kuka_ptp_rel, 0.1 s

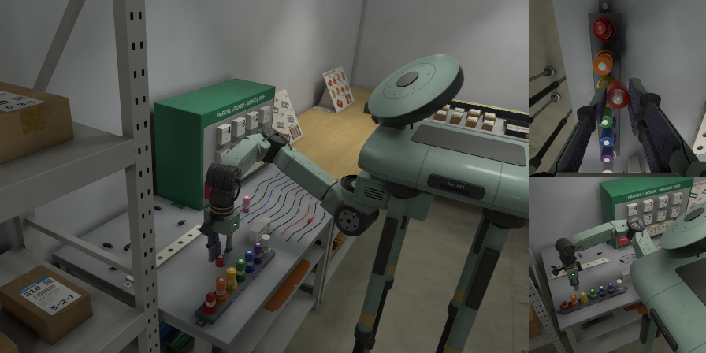R joints 9 112 -78 109 -65 94 14, 506 338 142, 0 -1 -100, 100 -1 0, 27. Torso joints 592. Base. Camera -9 1142 857, 40 -81 -43, -88 -48 8

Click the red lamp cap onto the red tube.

PTP_REL {A1 -3.97, A2 -1.95, A3 -0.34, A4 -2.35, A5 -2.09, A6 1.17, A7 1.55}
GRIP(17.3)
